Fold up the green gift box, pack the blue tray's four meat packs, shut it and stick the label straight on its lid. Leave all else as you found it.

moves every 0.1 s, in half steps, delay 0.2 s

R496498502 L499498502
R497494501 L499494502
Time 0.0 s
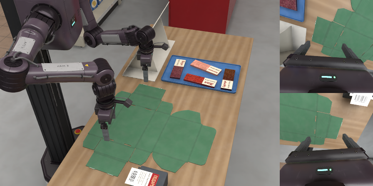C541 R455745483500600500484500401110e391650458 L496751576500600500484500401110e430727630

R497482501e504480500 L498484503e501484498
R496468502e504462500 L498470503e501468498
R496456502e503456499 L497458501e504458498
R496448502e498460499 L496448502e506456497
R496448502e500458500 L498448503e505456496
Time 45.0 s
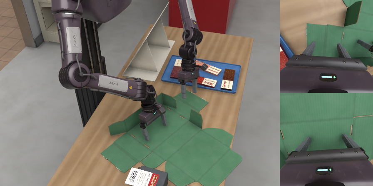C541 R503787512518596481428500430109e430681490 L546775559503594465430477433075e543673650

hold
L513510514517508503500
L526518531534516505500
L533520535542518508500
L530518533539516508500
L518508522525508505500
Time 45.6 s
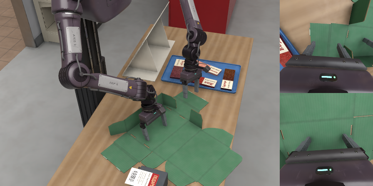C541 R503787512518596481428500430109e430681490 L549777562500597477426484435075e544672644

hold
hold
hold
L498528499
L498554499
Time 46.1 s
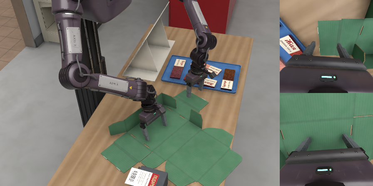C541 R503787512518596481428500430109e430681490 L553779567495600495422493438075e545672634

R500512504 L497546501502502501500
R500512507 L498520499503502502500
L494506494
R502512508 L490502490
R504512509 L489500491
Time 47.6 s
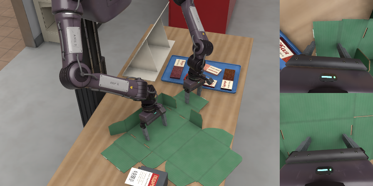C541 R503787512518596481428500430109e430681490 L552787565497600495422495437076e543675629

L489498491489500496500
L489498491487502495500
L489498491487500495500
L487496490483498497500
L487496490481498501500
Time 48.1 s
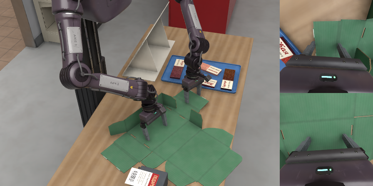C541 R503787512518596481428500430109e431681490 L552786565504599488422495437076e543675636

R505512512 L487494490480496502500
L489492487480494502500
L489486487474490506500
L489478482467486509500
R502514508 L487472486472486512500
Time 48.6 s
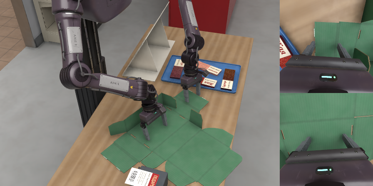C541 R504787513518596481428500430109e431681490 L552785565508596474425489435076e543674645

R497514505 L493466492484492512500
L486464485501502505500
L479466481515508497500
L483480486514508496500
hold
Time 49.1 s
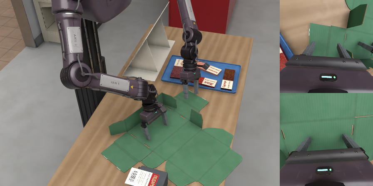C541 R504787513518596481428500430109e431681490 L548777561503591459432472432075e542673653

hold
hold
hold
L513508517519506504500e514494467
L528518532535514506500
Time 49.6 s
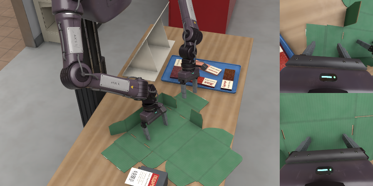C541 R504787513518596481428500430109e431681490 L546775559503594465429477433075e543673650

L537520535541518509500
L531518534539516508500
L519508523525510505500
hold
hold
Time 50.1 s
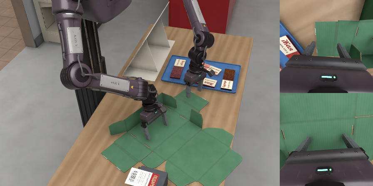C541 R504787513518596481428500430109e431681490 L553779566495600492423491437075e546671636

hold
L500528500
L499554497
L497544498502500501500
R499512506 L497520498502500501500
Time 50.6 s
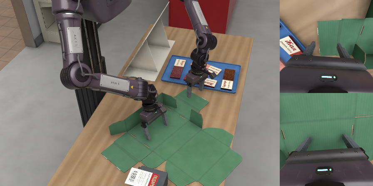C541 R504787513518596481428500430109e431681490 L554782567494600496422493438075e546672632

R500512507 L493508496
R502512508 L489502491
L489498491
R503514511 L491498492
L491498492
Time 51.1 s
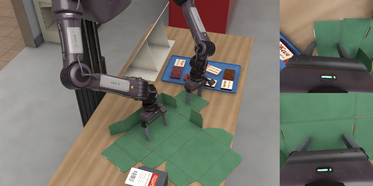C541 R504787513518596481428500430109e431681490 L552788566494600497422493438075e543675627

L491496492
hold
L491494492497500501500
hold
L489496491495502501500
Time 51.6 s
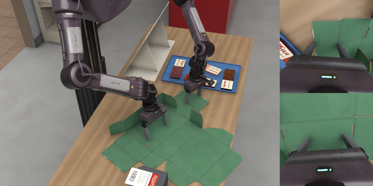C541 R504787513518596481428500430109e431682490 L552788565495600498422495438076e543675627

L489496491495502501500
L489494491495500501500
R505512512 L489494491493500500500
L489494491493502500500
L489496491494502499500
